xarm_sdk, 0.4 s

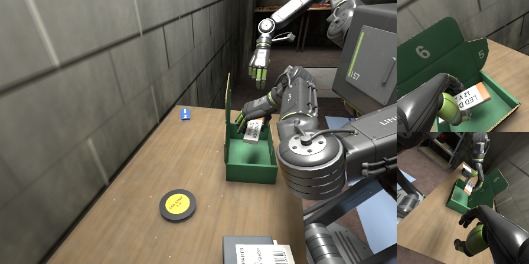R 251 -385 975, 0 1 -100, 38 92 1, 34, tips 15 22 124, 24 71 125, 7 72 125, -10 40 66, -22 39 60. L 339 -114 934, -6 -19 -98, -94 33 0, 42, tips 14 -19 124, 21 -74 125, 4 -78 124, -13 -75 121, -28 -90 109. Base. Camera 507 516 1356, 3 -83 -56, -100 1 -6
right.set_servo_cartesian([250.5, -384.8, 974.8, 179.6, 0.1, 157.6])
right.set_gripper_position(303)
right.move_thumb(14.9, 22.2, 124.2)
right.move_index(23.7, 71.3, 125.3)
right.move_middle(6.6, 71.6, 125.3)
right.move_ring(-10.0, 40.4, 66.1)
right.move_little(-21.6, 39.5, 59.8)
left.set_servo_cartesian([338.6, -113.6, 934.3, -179.8, -11.5, -109.6])
left.set_gripper_position(372)
left.move_thumb(14.1, -18.7, 124.1)
left.move_index(20.6, -73.9, 125.4)
left.move_middle(4.3, -77.5, 124.5)
left.move_ring(-12.8, -75.2, 121.4)
left.move_little(-27.7, -90.0, 109.0)
base.move(0.0, 0.0, 0.0)

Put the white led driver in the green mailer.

right.set_servo_cartesian([250.5, -385.6, 974.5, 179.7, 0.0, 157.6])
right.set_gripper_position(304)
right.move_thumb(14.9, 22.3, 124.2)
right.move_ring(-10.3, 40.6, 66.2)
right.move_little(-21.3, 39.0, 59.3)
left.set_servo_cartesian([349.1, -112.1, 889.5, -179.7, -11.4, -109.8])
left.set_gripper_position(240)
left.move_thumb(14.9, -37.9, 120.1)
left.move_index(20.4, -59.2, 122.4)
left.move_middle(4.3, -77.4, 124.5)
left.move_ring(-12.2, -71.4, 120.5)
left.move_little(-27.7, -90.1, 109.0)
base.move(0.2, 0.1, 0.0)
